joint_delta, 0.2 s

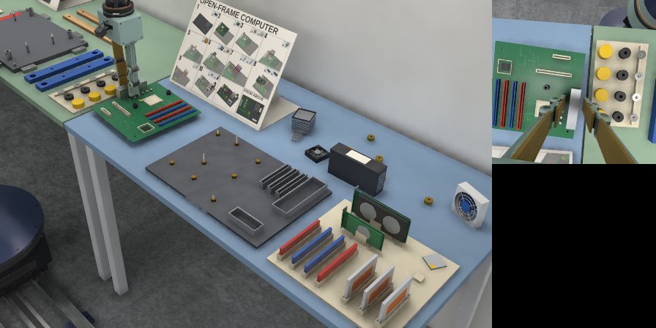R joints -4 30 125 0 25 -37, 633 45 839, 0 0 -100, -66 75 0, 46. Torso joints 20. Base. Camera 1004 -1534 1744, 0 79 -61, 100 0 1

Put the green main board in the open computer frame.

R500502503500491500500 B500500500
